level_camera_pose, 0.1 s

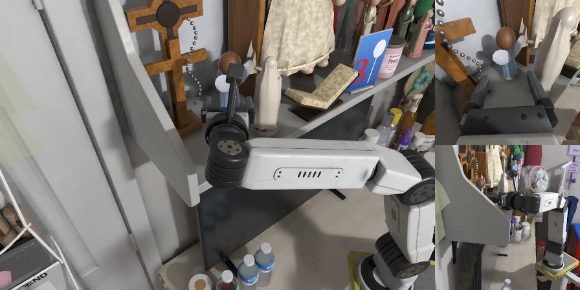R 9 345 499, 4 14 99, 100 0 -4, 67. Camera 438, -2 67 74, 100 3 0
R502586375504514599600500496067

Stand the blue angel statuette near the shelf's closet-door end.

R502587376504514599600500496067
